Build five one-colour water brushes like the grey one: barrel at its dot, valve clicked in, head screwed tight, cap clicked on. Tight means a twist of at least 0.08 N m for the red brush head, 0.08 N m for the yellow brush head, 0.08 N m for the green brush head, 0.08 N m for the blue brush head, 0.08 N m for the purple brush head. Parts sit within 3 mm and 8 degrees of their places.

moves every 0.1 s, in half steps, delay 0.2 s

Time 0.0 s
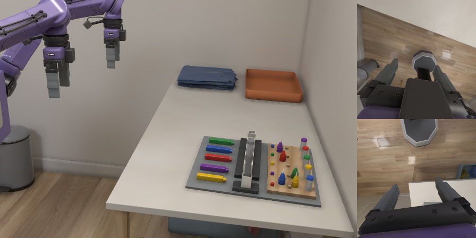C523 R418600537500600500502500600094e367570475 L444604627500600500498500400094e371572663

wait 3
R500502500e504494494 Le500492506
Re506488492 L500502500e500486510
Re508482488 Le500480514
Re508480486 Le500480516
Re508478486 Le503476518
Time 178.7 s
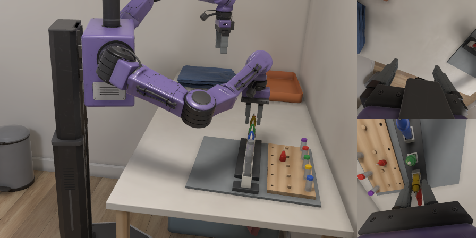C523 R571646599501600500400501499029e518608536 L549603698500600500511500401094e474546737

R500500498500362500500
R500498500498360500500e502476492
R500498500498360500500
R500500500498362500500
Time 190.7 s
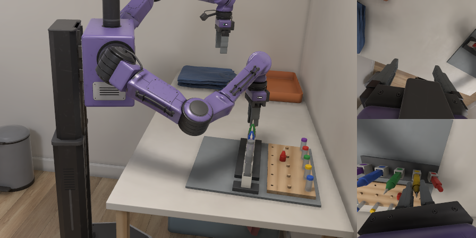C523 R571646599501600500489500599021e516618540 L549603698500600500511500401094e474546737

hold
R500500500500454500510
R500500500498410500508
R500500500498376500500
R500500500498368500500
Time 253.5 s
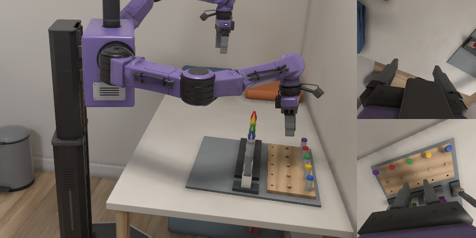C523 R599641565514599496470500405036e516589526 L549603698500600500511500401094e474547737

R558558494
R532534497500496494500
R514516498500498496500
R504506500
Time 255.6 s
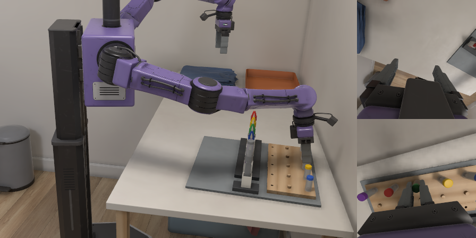C523 R613663564520598496479500402020e522601542 L549604698500600500511500401094e475546737

R500482500
R498466500
R490458502
R478454507
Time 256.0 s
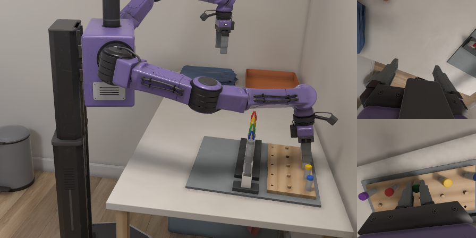C523 R613662564520598496479500402020e522601542 L549604698500600500511500401094e475546737

R458444517
R441428526
R425414534
R413410537
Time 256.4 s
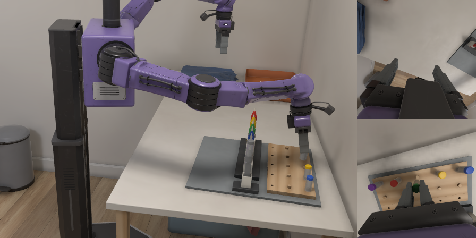C523 R607651567521598496479500402020e519596534 L549604698500600500511500401094e475546737

R407410541
R403414541
R401418543
R399426543
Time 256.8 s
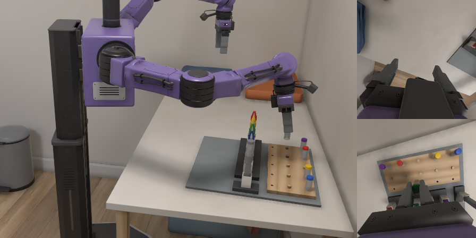C523 R592636573521598496479500402020e514589524 L549603698500600500511500401094e475546737

R401444543e483482478
R407466541
R429492530
R453506521
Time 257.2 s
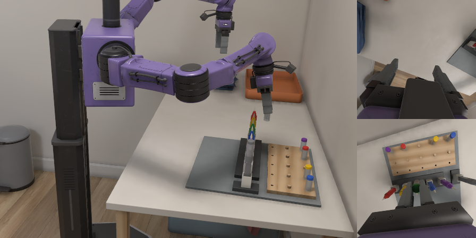C523 R577626580521598496479500402020e511585520 L549604698500600500511500401094e475546737

R476510511
hold
hold
hold
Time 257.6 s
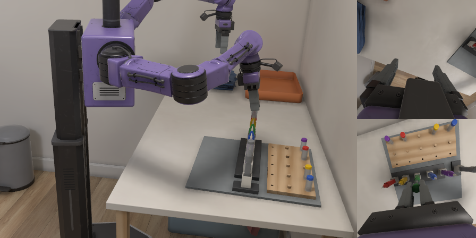C523 R569626583520598496479500402020e510586518 L549603698500600500511500401094e475547737

hold
R500502500
hold
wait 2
R500504500
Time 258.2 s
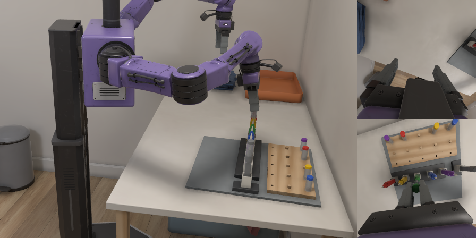C523 R569627583520598496479500402020e510586518 L549603698500600500511500401094e475547737

R500514500
R502530500
R502544500
R500548500
R500546500
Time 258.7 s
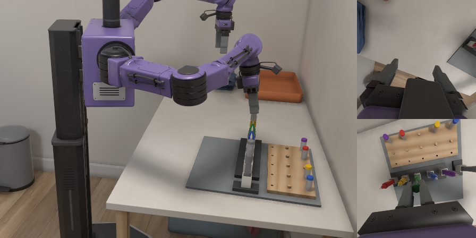C523 R569630584520598496479500402020e510587518 L549603698500600500511500401094e475547737

R500538500
R500532500
R498528500
R500532500
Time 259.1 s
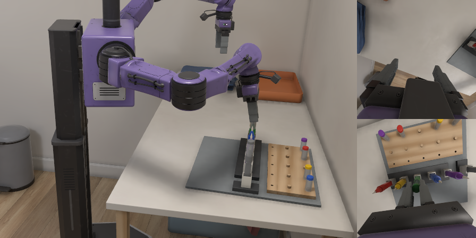C523 R569636584521598496479501402020e509590518 L549603698500600500511500401094e475547737

R502532498
hold
hold
R500528498
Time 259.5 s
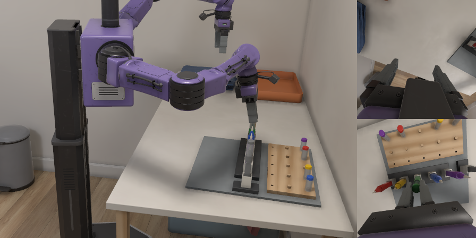C523 R569637584522597496479501402021e509590518 L548603698501600500511500401094e475547737

hold
R500526498
R502514498500500502500
R502502498498500500515
R502500500
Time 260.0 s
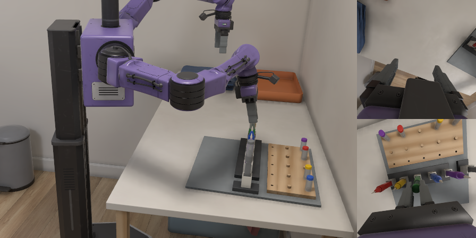C523 R569637584522597496479501402020e509591517 L548603698500600500511500401094e475547737

R502494500
hold
R498494500
R512494500
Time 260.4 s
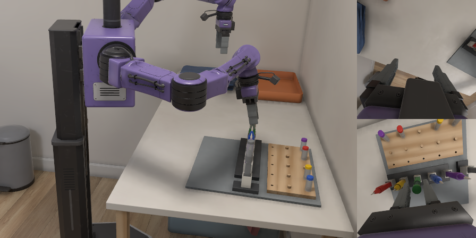C523 R569638584522597495479500402035e509590518 L549604698500600500511500401094e475547737

R532494497500496500500
R564498496500492500503
R590506495500490500500
R612520493500488502500e536514551
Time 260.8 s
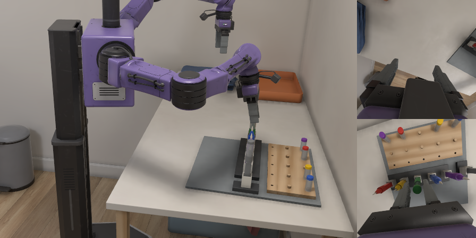C523 R571636584522597495479500402035e510590518 L549603698500600500511500401094e474547737

R622534492500488502500
R626548492502486502500
R626554492502486500500
R618558492500486498500
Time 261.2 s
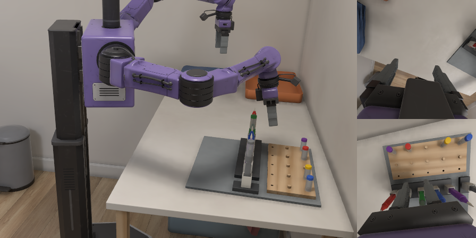C523 R588639582521598497486500401038e516591526 L549604698500600500511500401094e474547737

R606558493500490498500
R584550496500492498500
R560538496
R532522499
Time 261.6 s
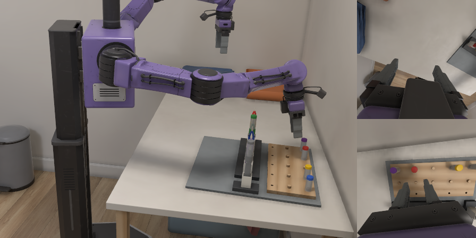C523 R609649581520598499494500400038e523594543 L549603698500600500511500401094e474547737

hold
R502502500
hold
hold
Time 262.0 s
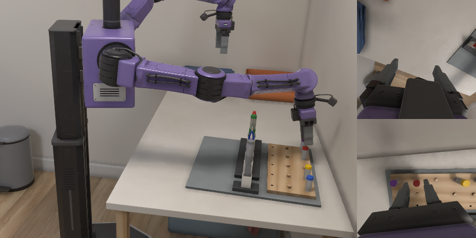C523 R616654581520598499496500400038e526596554 L549603698500600500511500401094e474547737

hold
hold
R500522502
R500542504500498498500
R500556504
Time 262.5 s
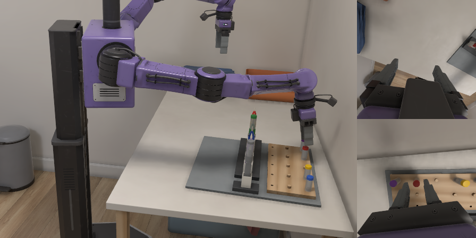C523 R616654581521598499496500400038e526596554 L549604698500600500511500401094e474547737

R500548502
R500532500
hold
R500504500
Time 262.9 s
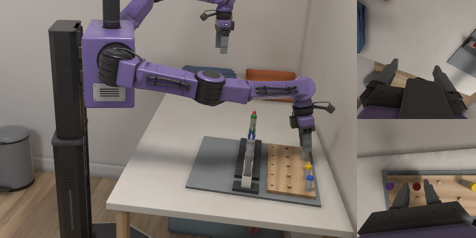C523 R617661581521598500496500400038e526600555 L549604698500600500511500401094e474547737

R500500500
R500500500498500500462
hold
R500500500
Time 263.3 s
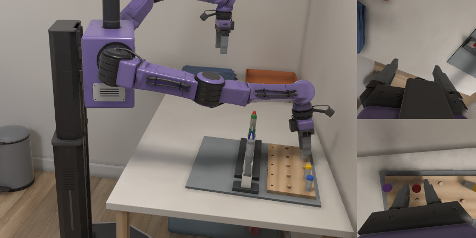C523 R617663581521598500496500400038e525601555 L549603698500600500511500401094e474547737

hold
R500496500
R500482500
R498466502
R490456506
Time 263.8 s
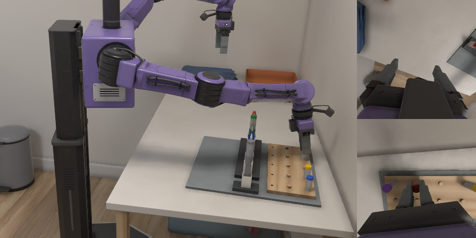C523 R617663581521598499496499400020e526600556 L549603698500600500511500401094e474547737

R478454515
R461444529
R443428544
R428416556
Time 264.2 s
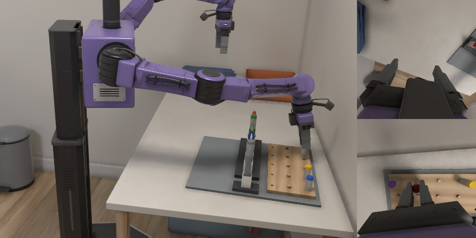C523 R615657582522598499496499400020e525598552 L549604698500600500511500401094e474547737

R418410562e491468460
R412410569e491464468
R410414571e493464480
R408420573e498462492
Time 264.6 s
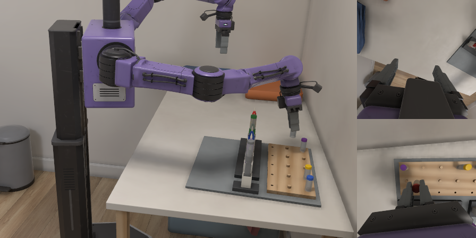C523 R604644591522598499497499400020e524592543 L549603698500600500511500401094e474547737

R406428573
R408446573
R414466567
R432492554
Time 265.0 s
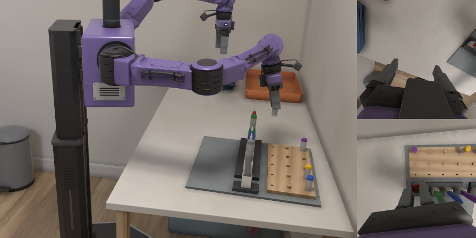C523 R589630603522598499496499400020e523586540 L549604698500600500511500401094e475547737

R455506535
R477512519
hold
hold
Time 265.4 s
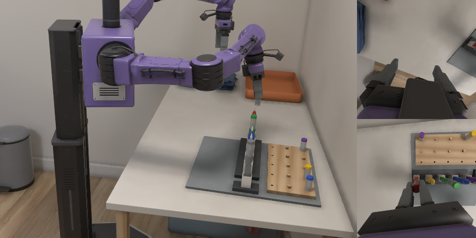C523 R576626613522598499496499400020e523584542 L549603698500600500511500401094e474547737

hold
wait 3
R500504500502500502500
R502510502
R502526502
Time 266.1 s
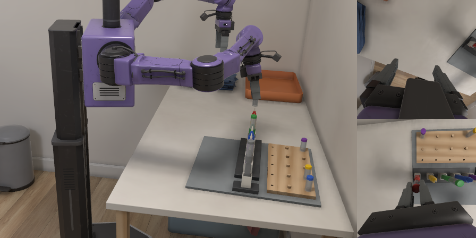C523 R575627614521598499496499400020e523585542 L549604698500600500511500401094e474547737

R502540502
R500548500
R500544500
R498538500
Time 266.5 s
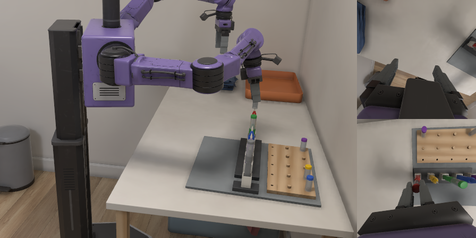C523 R575631614520598500497500400020e523587542 L549603698500600500511500401094e474547737

R498532500
R498526500
R500528498
R502528498
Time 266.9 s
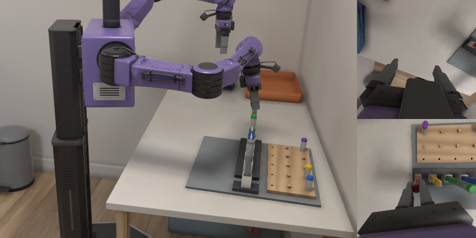C523 R575637614521598500497501400020e523590541 L549603698500600500511500401094e475547737

hold
R502526498500500504500
hold
hold
R502514500500500502500
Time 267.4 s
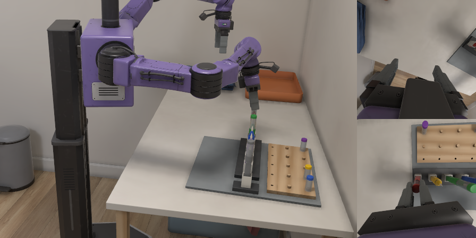C523 R575637614522598500497501400020e523590541 L548603698500600500511500401094e475547737

R502502500500500500515
R502500500
R502494500
hold
R496492500
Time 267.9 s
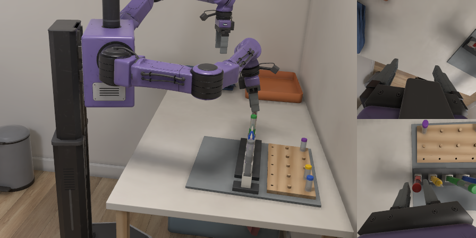C523 R575638614522598500497501400035e523590541 L549604698500600500511500401094e474547737

R502480498
R510462496498502498503
R520432493498506496500
R530410489500508492500
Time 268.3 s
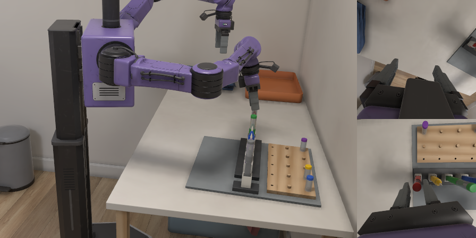C523 R575636614522598500497501400035e523589541 L549603698500600500511500401094e474547737

R552412482500510490500
R573438474500510490500
R595486467500510490500
R607530461500510490500e511524526
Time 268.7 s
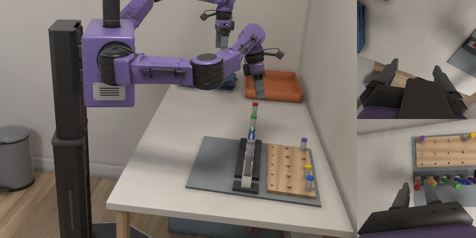C523 R580623613526597499493501400038e523582542 L549603698500600500511500401094e474547737

R607566463500508488500
R601586463498510488500
R593598467498510486500
R587604469498510488500
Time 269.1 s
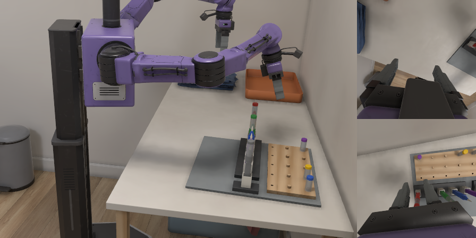C523 R597624606531595497487501401038e524584547 L549603698500600500511500401094e475546737

R579606472498508488500
R569604476498506490500
R553586480
R536562489500502496500
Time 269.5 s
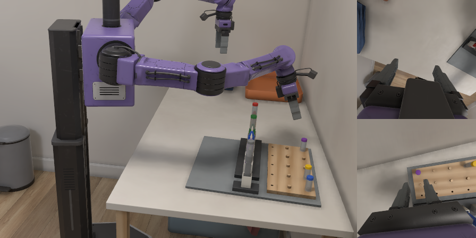C523 R613641601536593493481500402038e526592554 L549603698500600500511500401094e475546737

R518534493
hold
R502504500
R502502500500500498500
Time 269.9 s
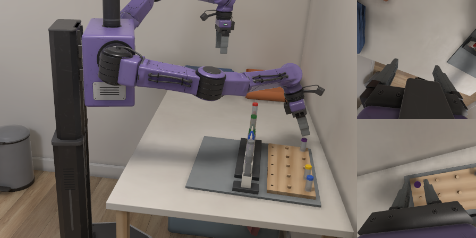C523 R620653598539592492479500402038e526598561 L549604698500600500511500401094e475546737

hold
hold
R498500500
hold
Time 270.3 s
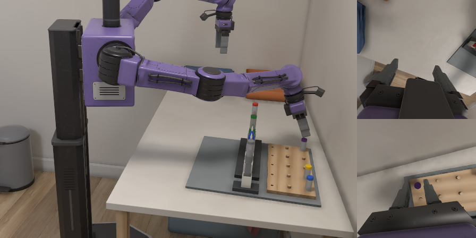C523 R621654598539592492479501402038e526598561 L549603698500600500511500401094e475546737

hold
hold
R500520500
R498540500
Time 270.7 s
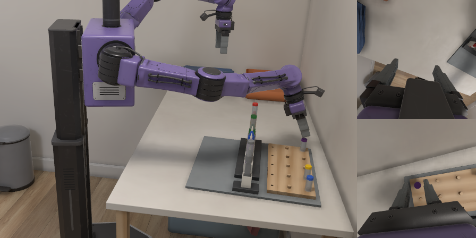C523 R620654598539592492479500402038e526598560 L549603698500600500511500401094e475546737

R498554500
R500546500
R500532500
R500516500500500498462
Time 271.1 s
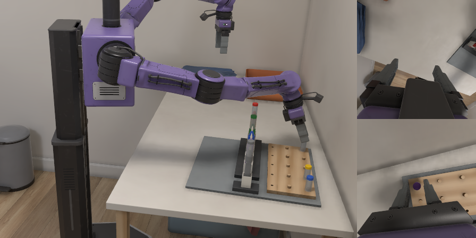C523 R620661598539592492479500402038e526602562 L549604698500600500511500401094e475546737

hold
hold
hold
R500498500
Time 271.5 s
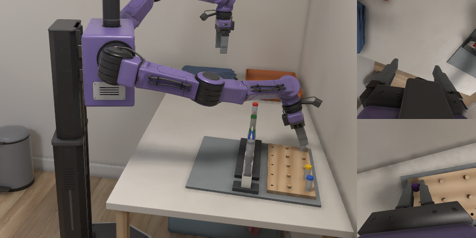C523 R620663598540591492479501402020e525603562 L549603698500600500511500401094e475546737

R500482500
R498466498
R492456492
R480454485
R459446467
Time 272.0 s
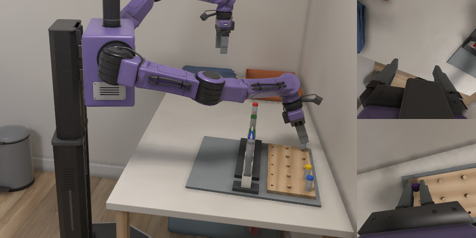C523 R620659598540591492479501402020e526601560 L549604698500600500511500401094e475546737

R438434450e483478390
R418424434e470476373
R406424425e456472369
R398430419
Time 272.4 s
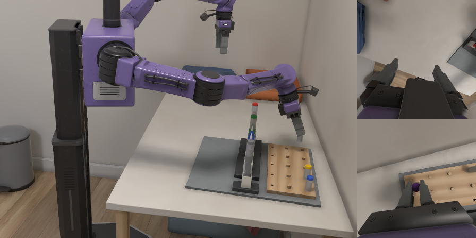C523 R611648591541591492479501402020e523597543 L549604698500600500511500401094e475547737

R395434417
R393440417
R395442417
R393446415
